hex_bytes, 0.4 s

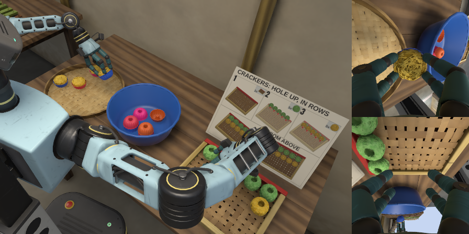R 180 775 485, -40 88 25, -58 -4 -81, 57, tips 19 -36 131, 19 37 131, -19 36 131, -19 -36 131. L -258 756 911, 51 81 -30, 65 -59 -48, 39, tips 18 27 131, 19 -28 131, -19 -29 131, -19 29 131. Base. Camera 908, 5 75 66, 100 -6 0

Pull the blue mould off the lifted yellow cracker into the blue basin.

37D83298E7B55607B87C380080080080080080080080080080080080067B9537CE5598367C8C9D800800800800800800800800800800800800800800800
